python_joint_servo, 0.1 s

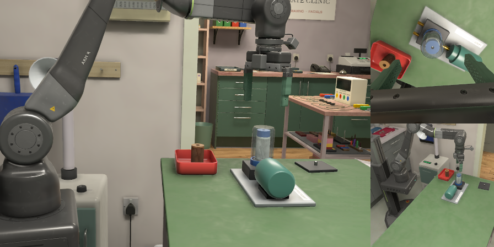R joints -2 38 54 0 88 159, 646 -48 215, -1 0 -100, 40 -92 0, 110. Torso joints 412. Camera 136 -1023 352, 28 94 -19, 96 -28 3
arm.servo_j([-0.031, 0.663, 0.944, -0.004, 1.539, 2.766])
arm.gripper.move(0.110)
torso.move(0.412)

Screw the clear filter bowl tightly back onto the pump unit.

finish()
